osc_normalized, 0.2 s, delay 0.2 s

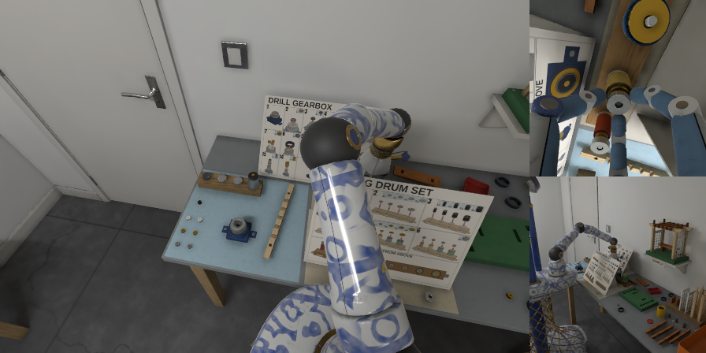R 578 -51 113, 0 -1 -100, -98 17 0, 30, tips 0 -23 146, 21 12 147, -18 12 146. Base. Camera 14 167 780, 61 13 -78, 20 -98 0

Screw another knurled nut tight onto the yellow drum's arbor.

[0.003, 0.000, -0.002, -0.001, 0.001, 0.697, 0.52, 0.000, -0.009, 0.006, 0.000, 0.000, 0.000, -0.007, -0.001, 0.004, 0.000, 0.000, 0.000]
